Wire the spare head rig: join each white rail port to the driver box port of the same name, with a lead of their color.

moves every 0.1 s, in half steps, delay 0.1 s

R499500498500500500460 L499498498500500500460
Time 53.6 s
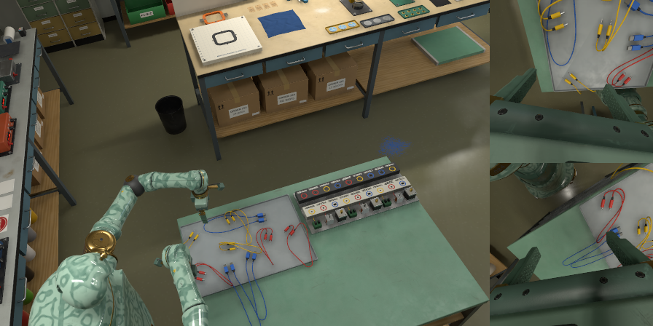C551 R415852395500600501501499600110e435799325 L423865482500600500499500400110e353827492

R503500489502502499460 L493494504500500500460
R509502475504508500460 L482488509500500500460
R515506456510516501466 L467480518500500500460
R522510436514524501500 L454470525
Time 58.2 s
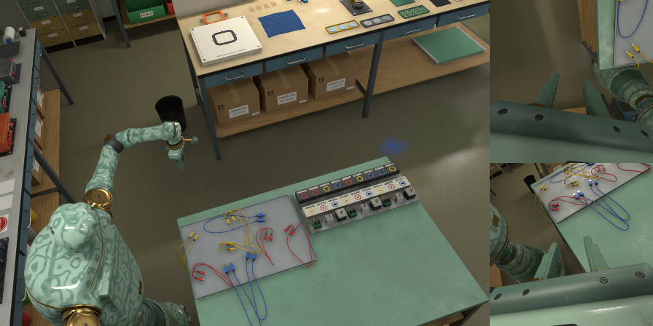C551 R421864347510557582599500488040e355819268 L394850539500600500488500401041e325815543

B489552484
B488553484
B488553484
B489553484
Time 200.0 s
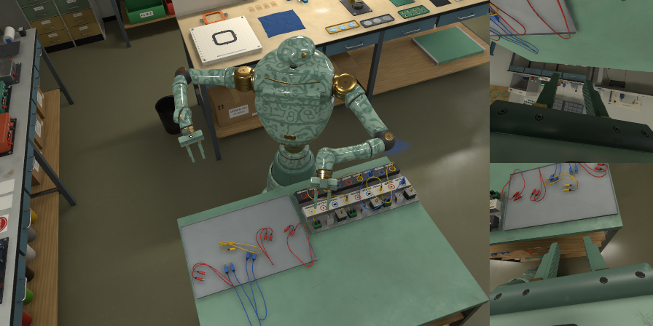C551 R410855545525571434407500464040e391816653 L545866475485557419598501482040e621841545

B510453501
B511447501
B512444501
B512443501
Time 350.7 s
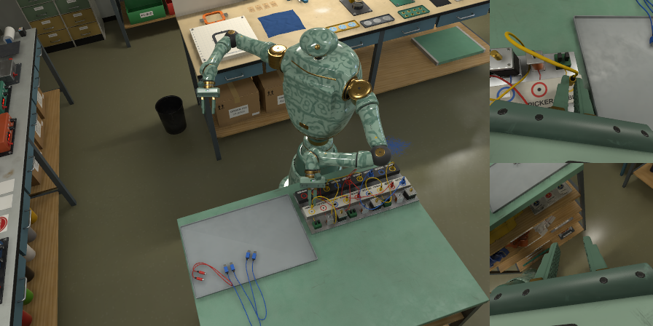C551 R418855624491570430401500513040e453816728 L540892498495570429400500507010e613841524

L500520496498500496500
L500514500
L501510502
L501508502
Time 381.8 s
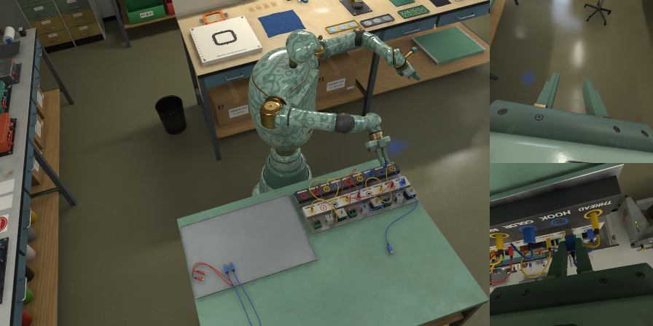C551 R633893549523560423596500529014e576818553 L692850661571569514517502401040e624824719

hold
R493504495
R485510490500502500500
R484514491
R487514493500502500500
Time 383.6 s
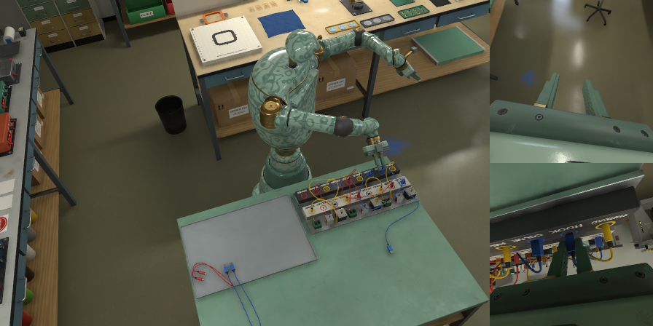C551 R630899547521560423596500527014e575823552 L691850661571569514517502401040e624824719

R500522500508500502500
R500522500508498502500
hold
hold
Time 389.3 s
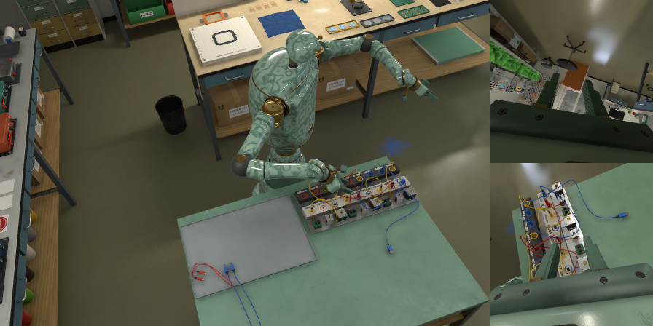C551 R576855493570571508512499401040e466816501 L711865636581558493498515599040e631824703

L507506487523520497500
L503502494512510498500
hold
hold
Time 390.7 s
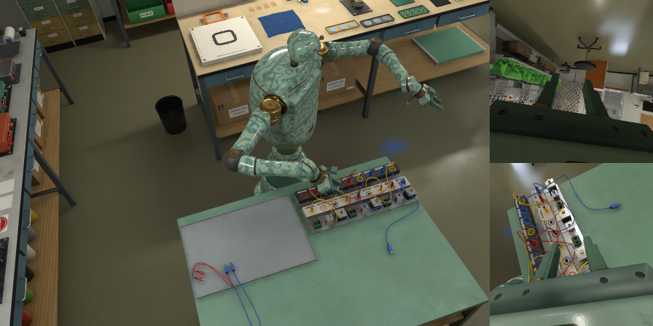C551 R565855491571571501503499400040e458816508 L714867618580557484519500598040e639823694

B503516444
B504517438
B504519432
B504520428
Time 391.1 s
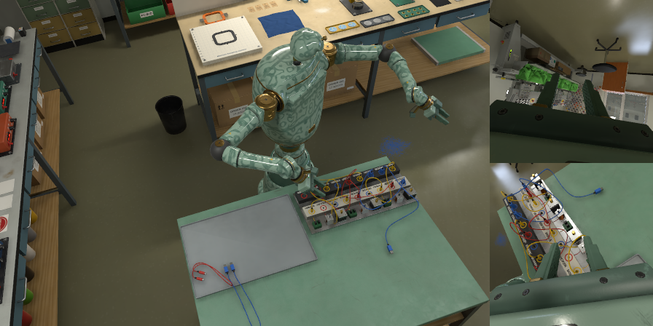C551 R546855491570571489486499401040e444816524 L714867591577557471535500594040e652823678

B504522423
B505522420
B505523417
B505524415
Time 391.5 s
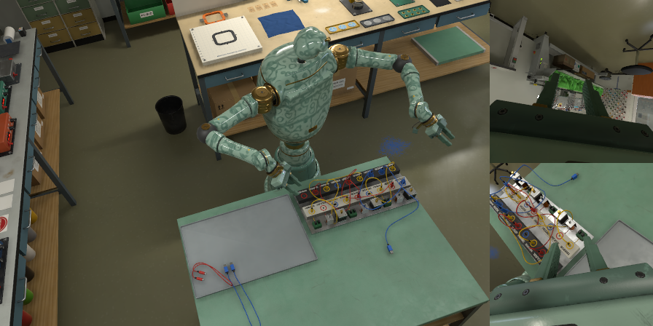C551 R519855495566571474464499407040e428816550 L706867555568557454556500583040e665823654

B505524414
B506524413
B506524414
B505524414
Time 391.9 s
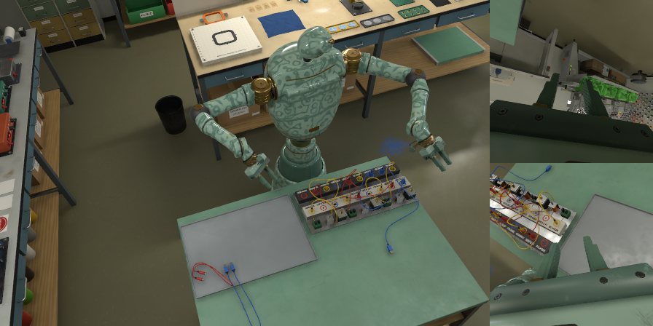C551 R492855506557571458442499419040e418816582 L688867518555557439575500567040e673823625

B505524417
B505523418
B504522423
B504520427
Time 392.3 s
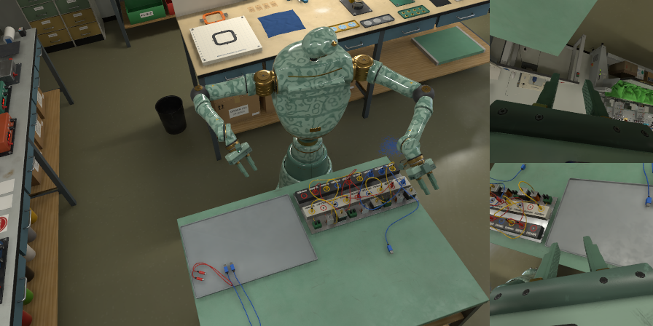C551 R470855523545571446424499435040e416816615 L662867487538557428588500547040e674823594

B504519431
B504518436
B503517442
B503515449
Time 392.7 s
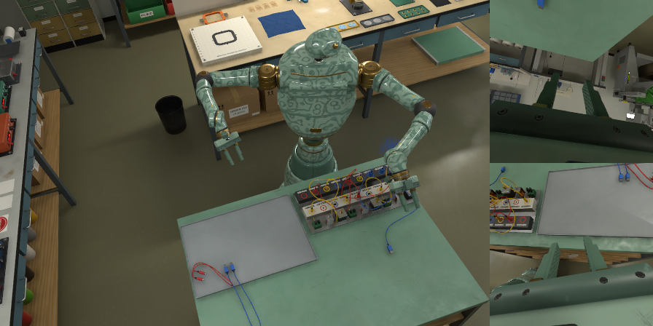C551 R455855540534571438413499451040e420816642 L636867468523557422596500528040e668823569

B502512456
B502510463
B501508470
B501506478
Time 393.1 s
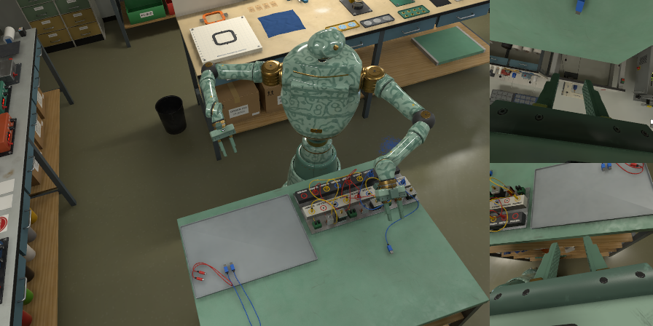C551 R447855553526571434407499463040e426816659 L619867458514557419599500516040e662823554

B501504486
hold
hold
hold
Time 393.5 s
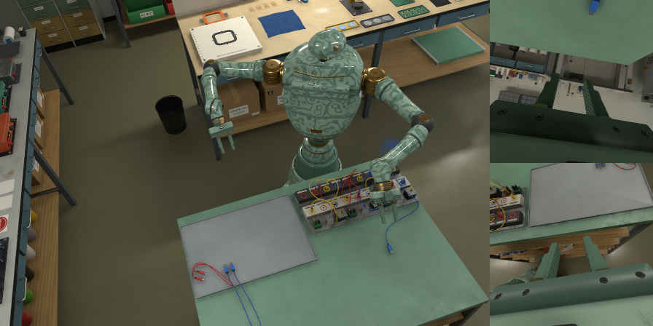C551 R446855556524571433406499466040e428816665 L614867456511557419599500513040e660823549

hold
hold
hold
L511502492
L524510485
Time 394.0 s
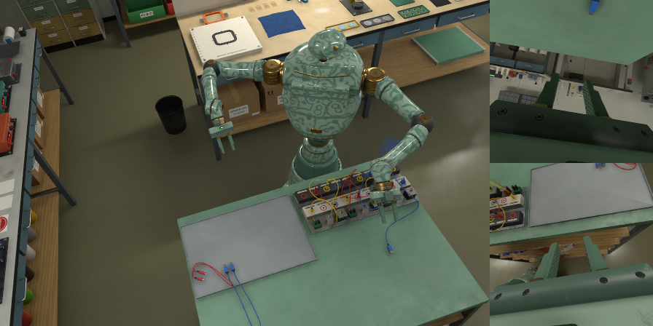C551 R446855556524571433406499466040e428816665 L614867456511557419599500513040e660823549

L525534484500498500500
L520562487
L511586492500498500500
L507598496500498500500
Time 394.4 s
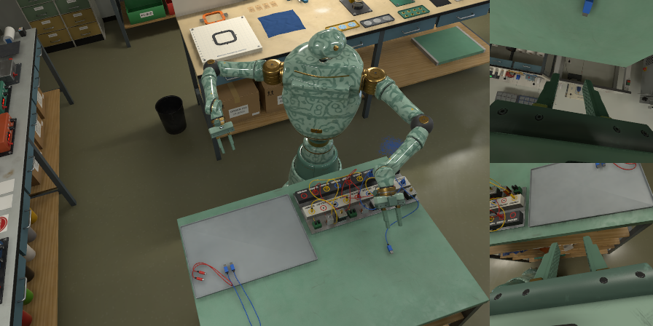C551 R446855556524571433406499466040e428816665 L618874453512557419599500514040e659826549

L504592500500496500500
L503578501
L501558502
L501538502
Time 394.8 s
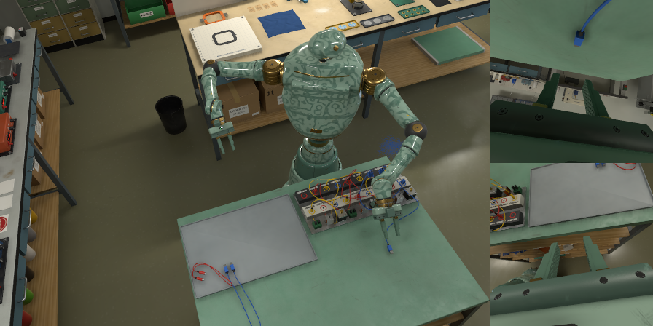C551 R446855556524571433406499466040e428816665 L619893452513558419599500516040e655835549

L500520500
L500506500
hold
hold
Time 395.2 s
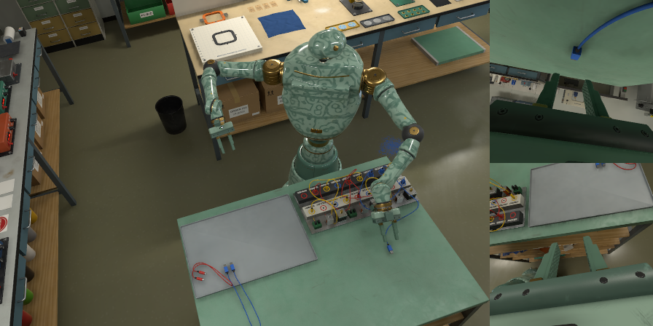C551 R446855556524571433406499466040e428816665 L619898452513557419599500516040e653838549

L501510497498500501482
L501524490
L502538487
L501542490
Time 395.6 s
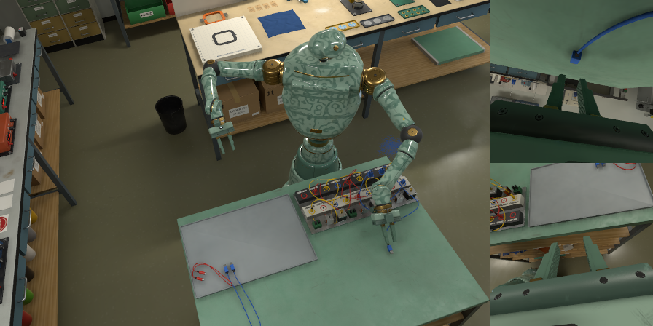C551 R446855556524571433406499466040e428816665 L620901450513557419599500516022e651839548

L502540495
L499536498
L500526500
L498520501
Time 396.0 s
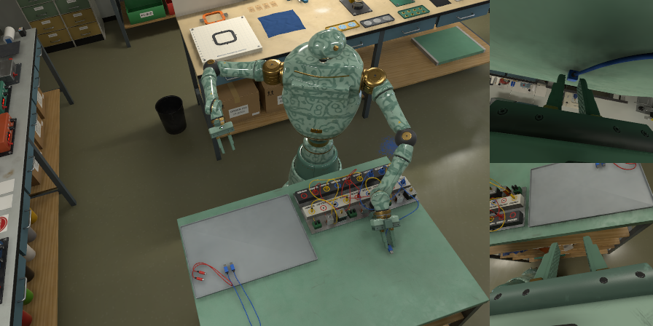C551 R446855556524571433406499466040e428816665 L620910449513557419599500516022e646844548

L501510502
hold
hold
hold
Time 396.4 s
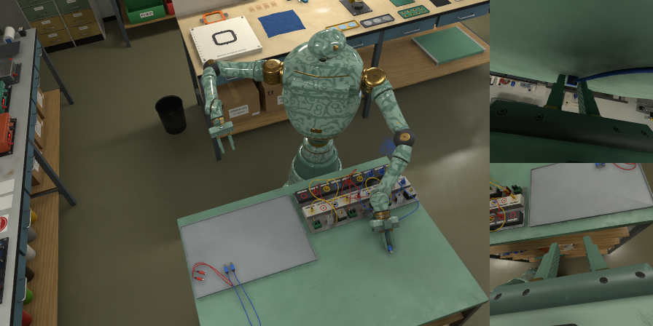C551 R446855556524571433406499466040e428816665 L620911449514556418599500516022e645845548

L500502500501500502478
L500498500
hold
hold
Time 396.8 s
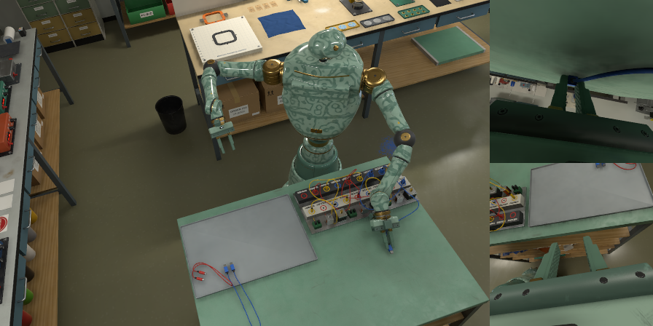C551 R446855556524571433406499466040e428816664 L620911449513557419599500516014e645845548

hold
hold
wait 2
L501482502
L501464502500498500500e516474496
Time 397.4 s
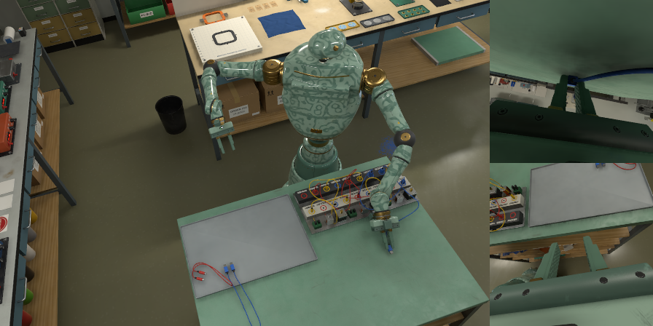C551 R446855556524571433406499466040e428816665 L620911449513557419599501516014e645845548

L502442504500496504500
L499424507500490513500
L500406513500474534500
L498394522501456556500
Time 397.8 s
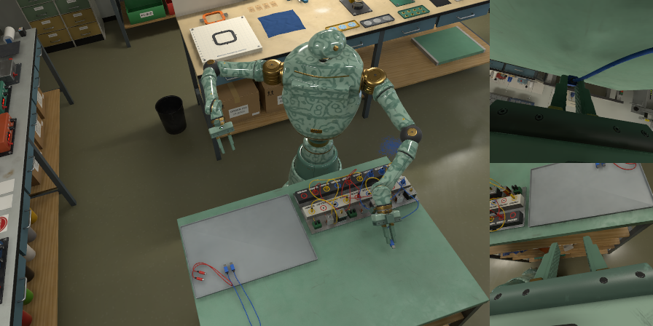C551 R446855556524571433406499466040e428816665 L620898450514558419597507522014e651839548

L496394531499446571500
L494404540499440573500
L493420551497436574500e532480512
L492436561499434573500e531484515
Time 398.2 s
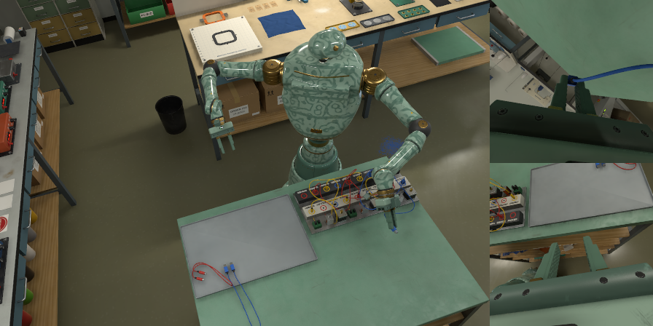C551 R446855556524571433406499466040e428816665 L618877457514563424567550554014e660833551

L492454570499434573500e526494515
L490468578498432572500e525498516
L490484583499430569500
L488492584499428569500
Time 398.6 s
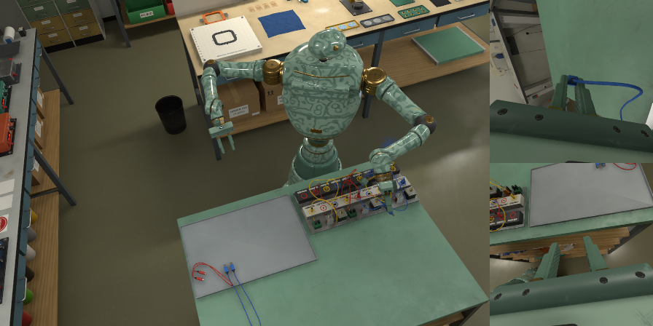C551 R446855556524571433406499466040e428816665 L616868472515569429504572570014e666831554

L487500586499428569500
L489504585499428566500
L488508588498424564500
L488510591498422564500
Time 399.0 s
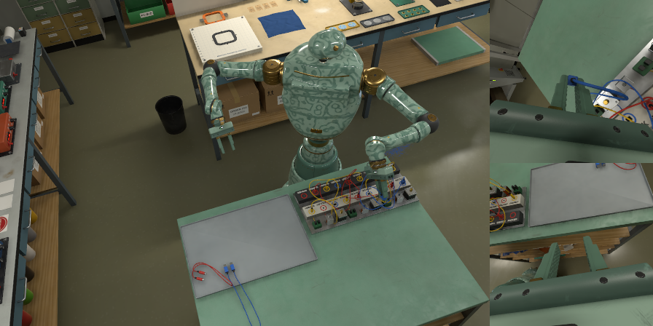C551 R446855556524571433406499466040e428816664 L614868490515574435439558553014e670832557

L485516594499422562500
L487528593498422560500e506504506
L488554584498424556500
L491578568500430550500
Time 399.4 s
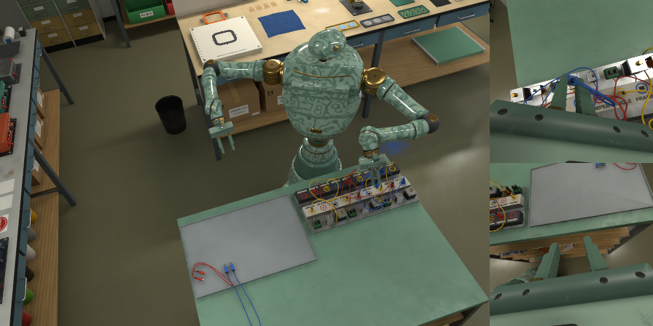C551 R446855556524571433406499466040e428816665 L610872509515579441403523506014e672834559

L493586547499448537500
L495578528499468523500
L498560513499484512500
L498540505
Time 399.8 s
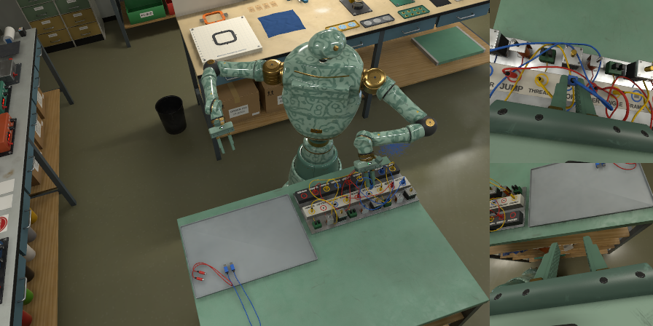C551 R446855556524571433406499466040e428816665 L609889517516582445404500473014e671841562

L499520503
L501508502
L500500500
hold
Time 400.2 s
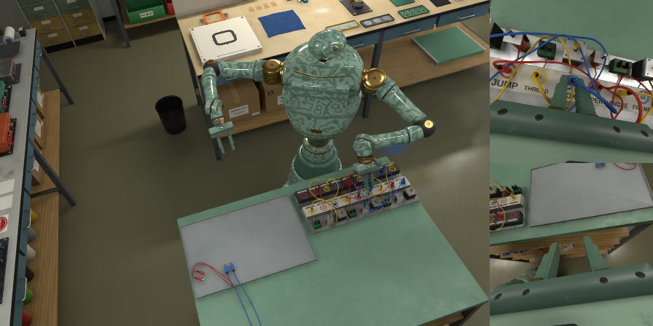C551 R446855556524571433406499466040e428816665 L609893517515582445404500472014e671843563

L500500500
L502512499
L503522501
L501522502
L501514502
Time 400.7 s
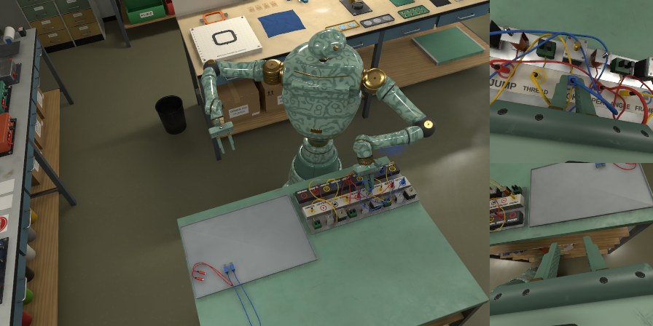C551 R446855556524571433406499466040e428816665 L609895517516582445404500472014e671844563

L500510500
L500514500
hold
hold
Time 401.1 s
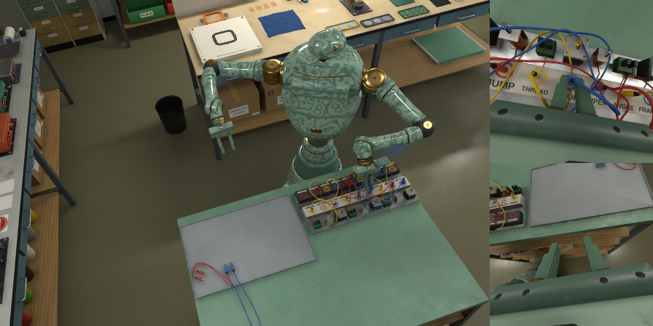C551 R446855556524571433406499466040e428816664 L609897517516582444404500472014e671845563

hold
L500502500
L500492500
L499484498
L500478500
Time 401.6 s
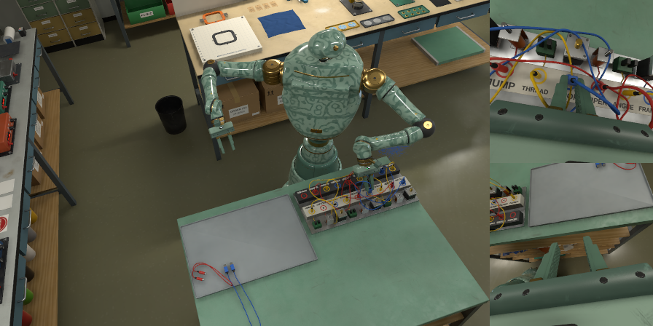C551 R446855556524571433406499466040e428816665 L609897517516582445404500472014e671845563

L501484502
hold
hold
hold
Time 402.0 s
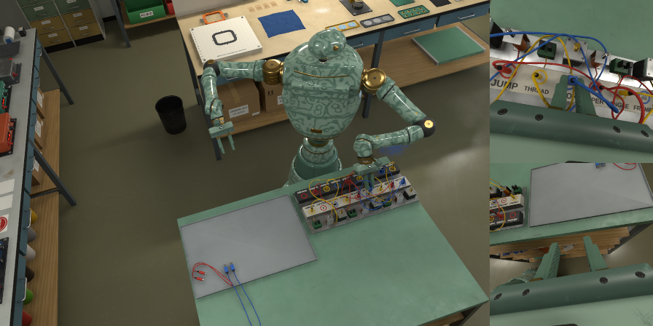C551 R446855556524571433406499466040e428816665 L609894517515582445404500472014e671844563

L514500504
L525504509
L522516507
L509524504
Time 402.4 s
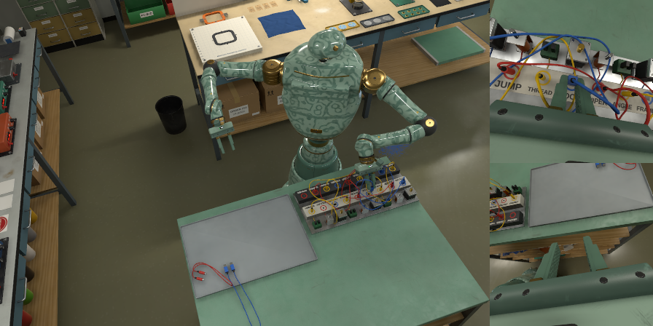C551 R446855556524571433406499466040e428816665 L612894518515582445404500472014e674843565

L501520502
hold
L500502500
hold
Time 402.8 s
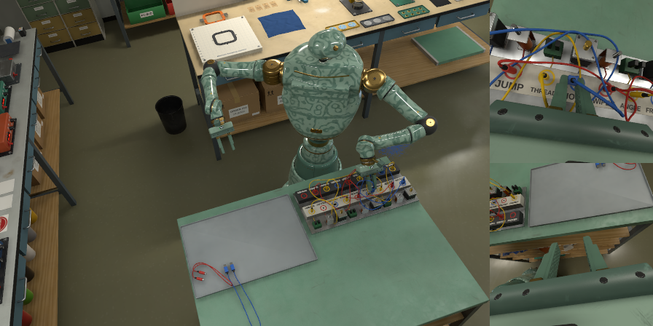C551 R446855556524571433406499466040e428816665 L613897518516582445404500472014e674844566

hold
L491500496
L483500493
L477498492
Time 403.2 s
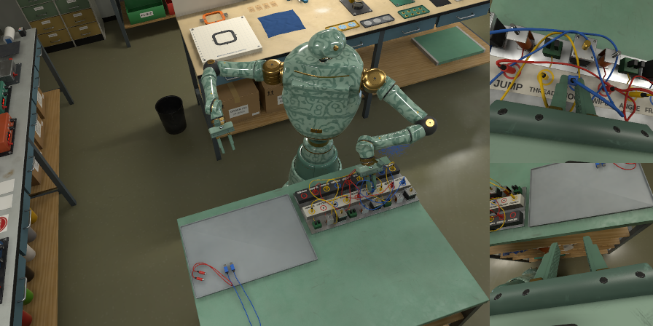C551 R446855556524571433406499466040e428816665 L612897518516582445404500472014e674844565

L481498494
hold
L501500502
L505500502
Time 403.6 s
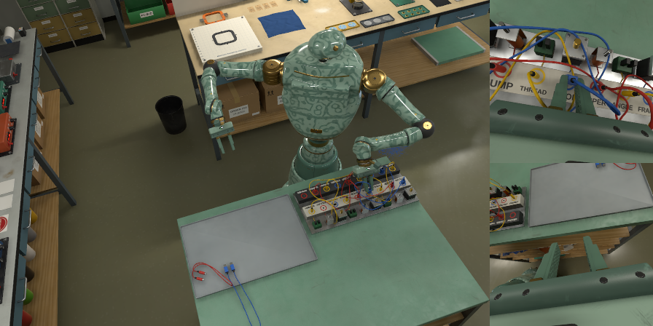C551 R446855556524571433406499466040e428816665 L609897517516582445404500472014e671845563

hold
L501500502
L501502502
L501506502
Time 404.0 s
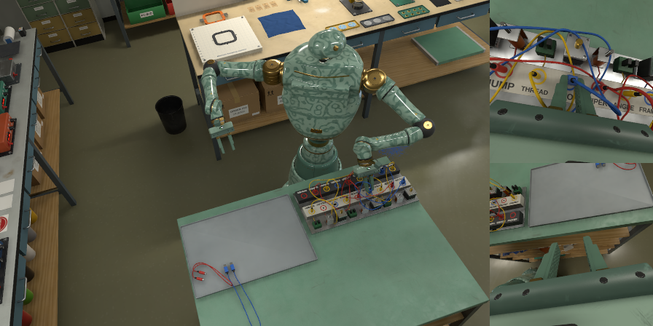C551 R446855556524571433406499466040e428816665 L609897517515582445404500472014e671845564

L500508500
L500506500
hold
hold
L500508500
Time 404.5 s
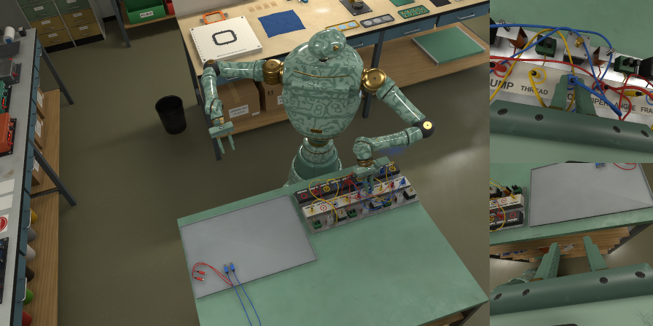C551 R446855556524571433406499466040e428816665 L609898517516582445404500472014e671846564

L500512500503500501500
L500520500
L500524500505500502500
L500526500
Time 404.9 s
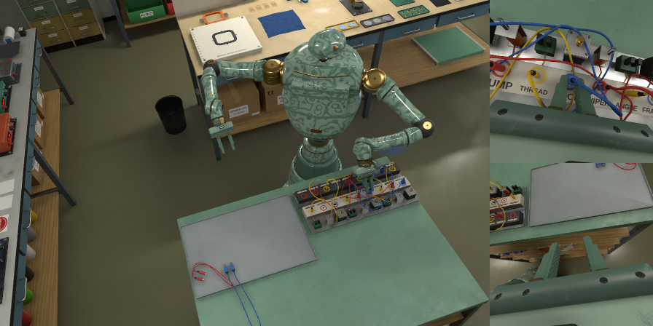C551 R446855556524571433406499466040e428816664 L609899517516582445404500472014e671846564

L500526500507500501500
L500522500505500502500
hold
hold
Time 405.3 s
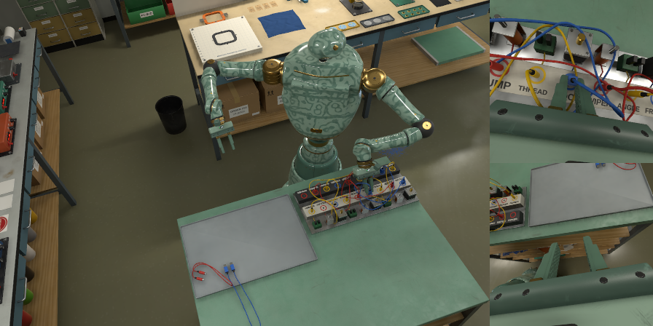C551 R446855557524571433406499466040e428816664 L609900517516583446404500472014e671847564

hold
L500512500504500503500
L500504500501500502500
L500500500500500500500e501492497
L500496500
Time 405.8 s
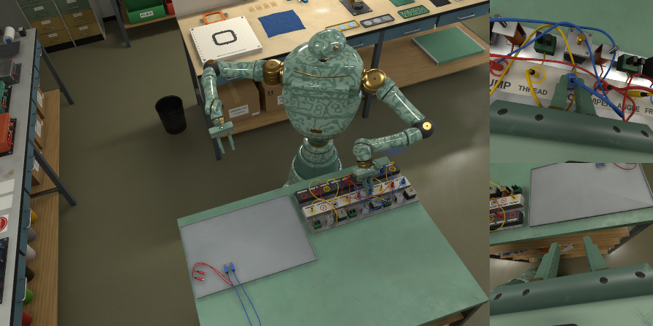C551 R446855556524571433406499466040e428816665 L609900517516582446404500472014e671847564

hold
hold
hold
L498498501500500500526
hold
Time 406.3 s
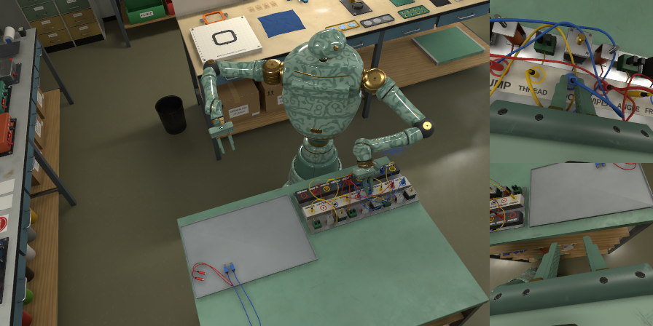C551 R446855556524571433406499466040e428816665 L609900517515583446404500472014e671846564

hold
L501498502
L500484509
L498466517
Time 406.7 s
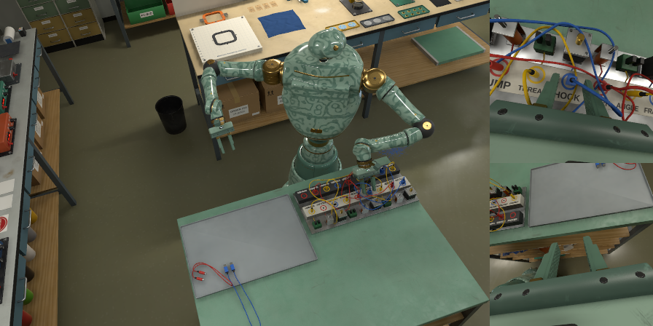C551 R446855556524571433406499466040e428816665 L609900517515583446404500472040e671846563

L497444524
L503426526501498502500
L520412521508494507500
L541406512515490510500
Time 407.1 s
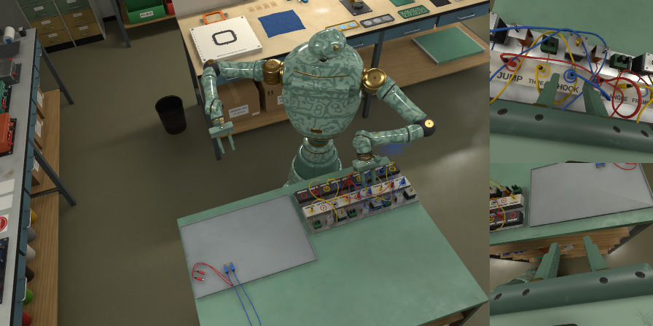C551 R446855556524571433406499466040e428816665 L609889522515583446404499472040e672842563

L567418502519486515500
L588438498522484515500
L605460496525480516500
L611476495527480517500
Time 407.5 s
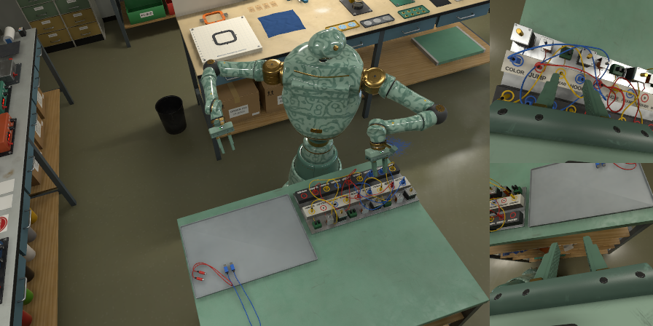C551 R446855556524571433406499466040e428816665 L621873523511590458407494463040e684828571

L614490493529478516500
L613498494528478514500
L615502495527478513500
L615502495527478513500
